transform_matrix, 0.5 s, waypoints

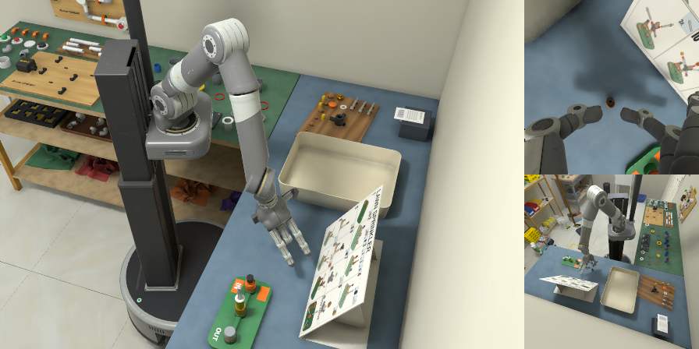R 396 -307 74, 23 9 -97, 48 -88 3, 27, tips 0 -26 158, 30 123 159, 0 24 160, -30 125 157. Base. Camera 337 -1371 1413, 0 70 -71, 100 -1 0
matrix: 0.850 0.477 0.225 0.396 0.470 -0.878 0.086 -0.307 0.239 0.033 -0.970 0.074; gripper: 0.027; thumb: 0.000 -0.026 0.158; index: 0.030 0.123 0.159; middle: 0.000 0.024 0.160; ring: -0.030 0.125 0.157
base: 0.000 0.000 0.000

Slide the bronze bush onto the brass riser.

matrix: 0.895 0.446 0.015 0.399 0.447 -0.894 -0.032 -0.307 -0.001 0.035 -0.999 0.058; thumb: 0.000 -0.027 0.158; index: 0.030 0.125 0.157; ring: -0.030 0.124 0.157
